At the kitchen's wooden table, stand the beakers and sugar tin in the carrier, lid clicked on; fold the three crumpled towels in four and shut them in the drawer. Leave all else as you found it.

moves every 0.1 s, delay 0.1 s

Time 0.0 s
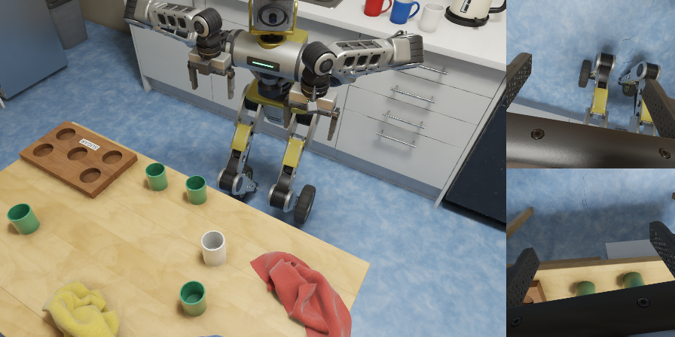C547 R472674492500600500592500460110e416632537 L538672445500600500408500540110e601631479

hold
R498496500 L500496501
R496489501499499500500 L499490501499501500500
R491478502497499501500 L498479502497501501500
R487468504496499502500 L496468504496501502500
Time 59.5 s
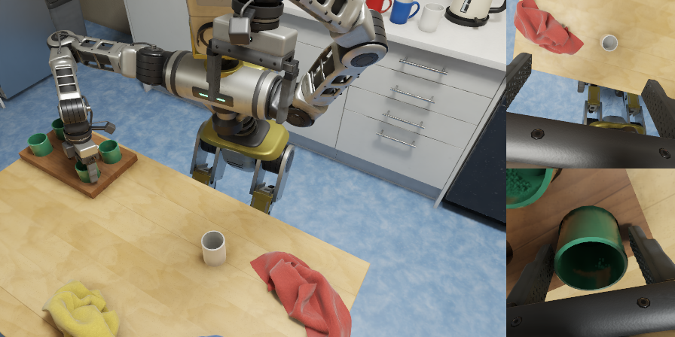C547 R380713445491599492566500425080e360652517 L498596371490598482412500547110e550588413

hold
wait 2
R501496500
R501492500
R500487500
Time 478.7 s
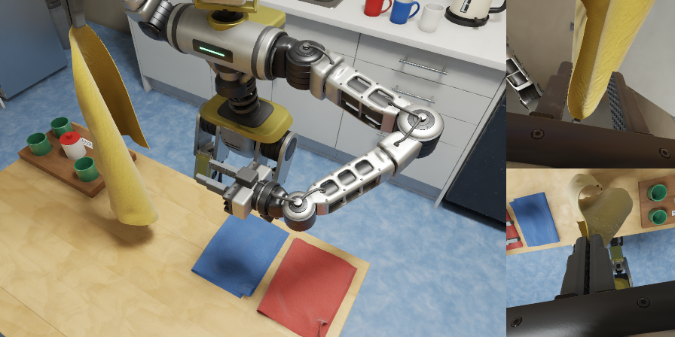C547 R424582412495599487414502551002e406561480 L476649388414503551449500414036e583628396

R500500500505517497500
R501500500505517496500
R501500500506516496500e510500492
R500500500506516497500
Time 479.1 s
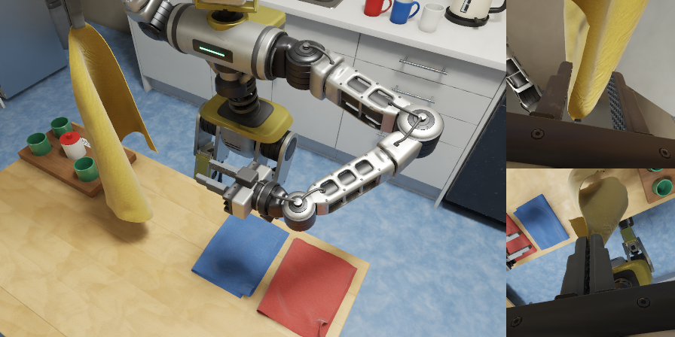C547 R424582412498600496430502571002e409562476 L476649388414503551449500414036e583628396

R500500500504516496500e508499496
R500500500503516495500
R500499500502517494500e503499499
R500500499502517494500
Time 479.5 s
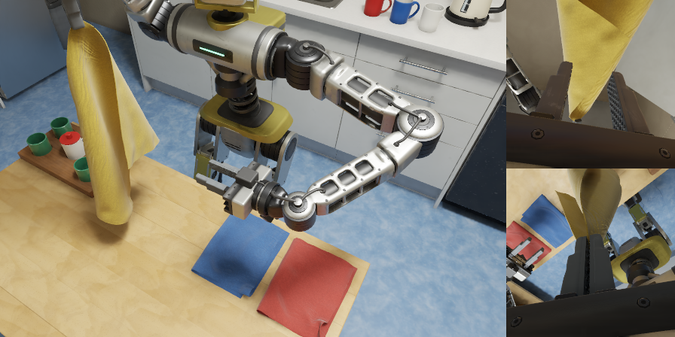C547 R424582412506600502452501588002e413561474 L476649388414503551449500414036e583628396

R500500500502516494500
R500501500502516494500
R500500500502516494500
R500500500502514495500
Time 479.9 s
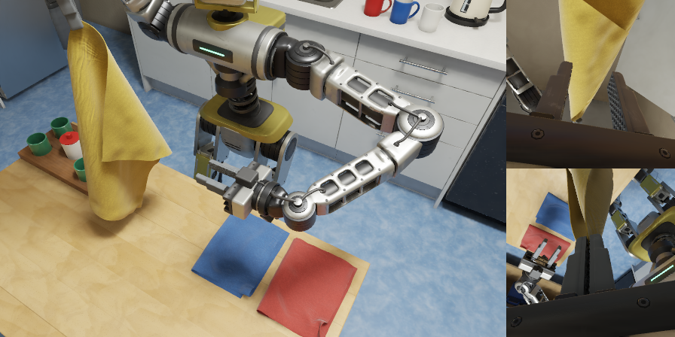C547 R424582412515599502472502596002e412562474 L476649388414503551449500414036e583628396

R500500499502513495500
R500500499502511496500
R500500499501510496500
R500500500501509497500
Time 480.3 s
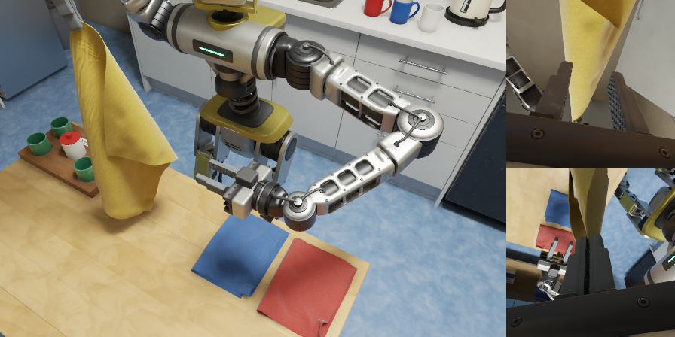C547 R424582411522598501490501600002e410562474 L476649388414503551449500414036e583628396

R500499500501506498500
R500499500500505498500
hold
R500500500500502499500
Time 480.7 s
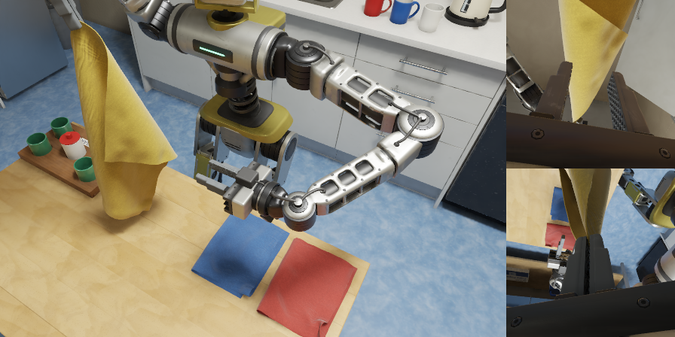C547 R424582411525597500500500600002e409562475 L476649388414503551449500414036e583628396

hold
hold
hold
hold
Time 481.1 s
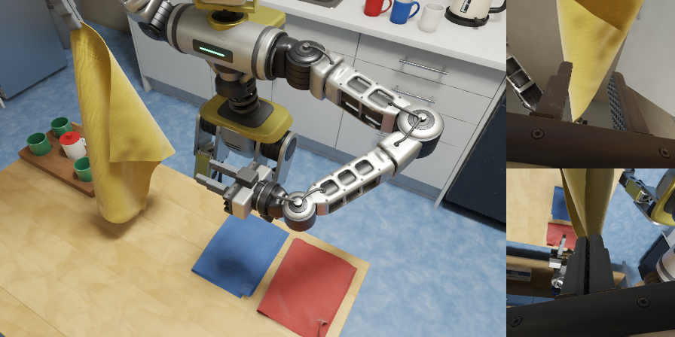C547 R424582411526597500501500600002e408562475 L476649388414503551449500414036e583628396

hold
hold
hold
hold
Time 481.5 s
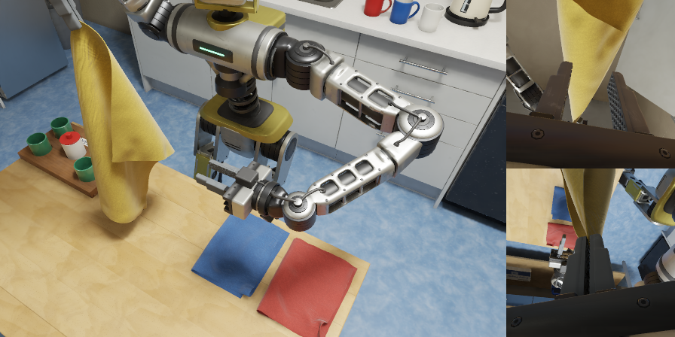C547 R424582411526597500501500600002e408562475 L476649388414503551449500414036e583628396

hold
hold
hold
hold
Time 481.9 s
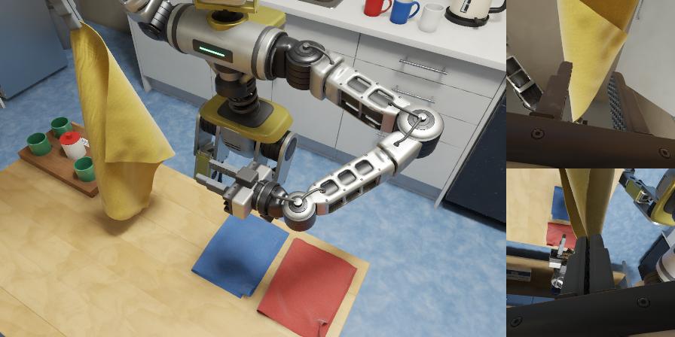C547 R424582411526597500501500600002e408562475 L476649388414503551449500414036e583628396

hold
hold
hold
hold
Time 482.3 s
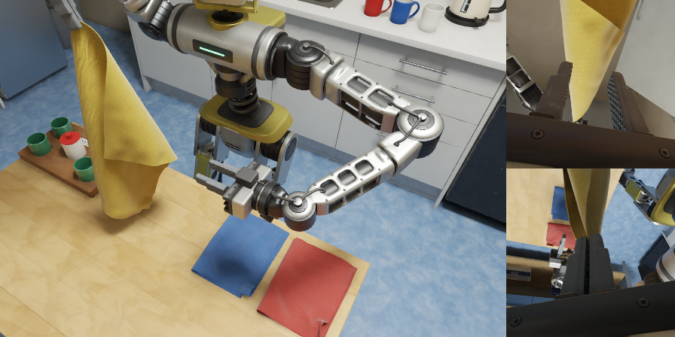C547 R424582411526597500501500600002e408562475 L476649388414503551449500414036e583628396

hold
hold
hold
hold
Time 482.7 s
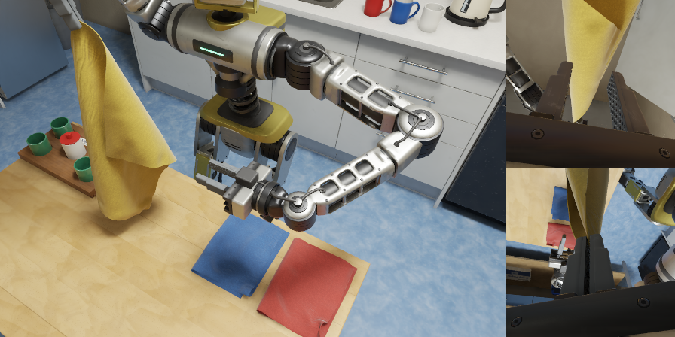C547 R424582411526597500501500600002e408562475 L476649388414503551449500414036e583628396

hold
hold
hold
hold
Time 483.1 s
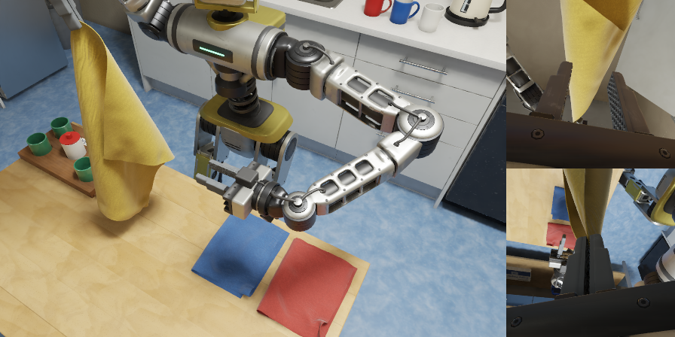C547 R424582411526597500501500600002e408562475 L476649388414503551449500414036e583628396

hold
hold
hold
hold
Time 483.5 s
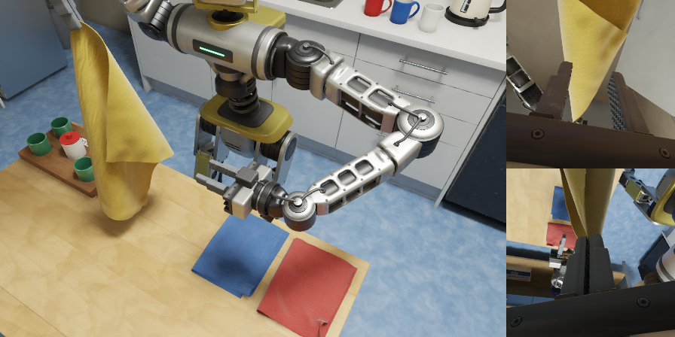C547 R424582411526597500501500600002e408562475 L476649388414503551449500414036e583628396

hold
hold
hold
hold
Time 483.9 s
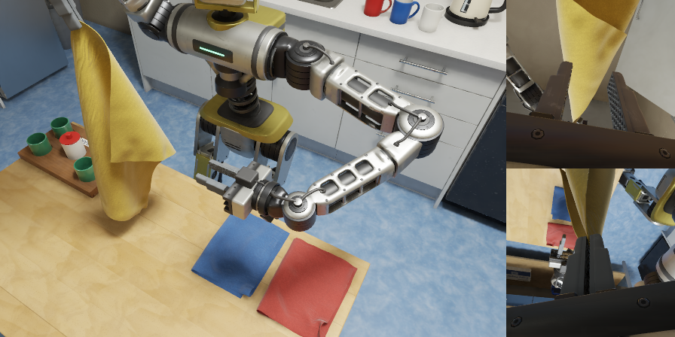C547 R424582411526597500501500600002e408562475 L476649388414503551449500414036e583628396

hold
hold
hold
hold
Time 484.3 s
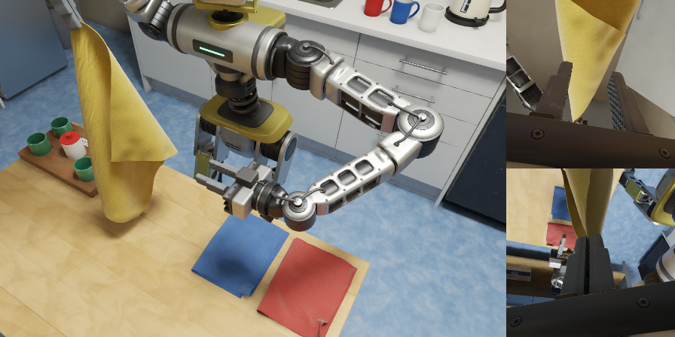C547 R424582411526597500501500600002e408562475 L476649388414503551449500414036e583628396

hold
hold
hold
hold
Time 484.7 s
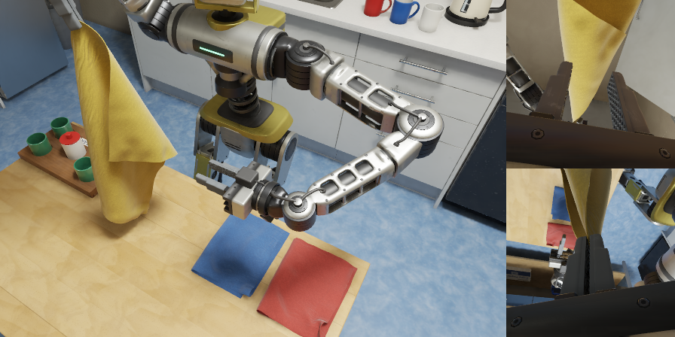C547 R424582411526597500501500600002e408562475 L476649388414503551449500414036e583628396

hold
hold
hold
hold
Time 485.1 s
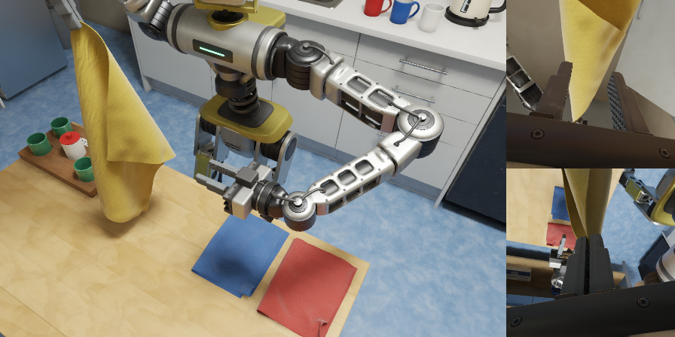C547 R424582411526597500501500600002e408562475 L476649388414503551449500414036e583628396

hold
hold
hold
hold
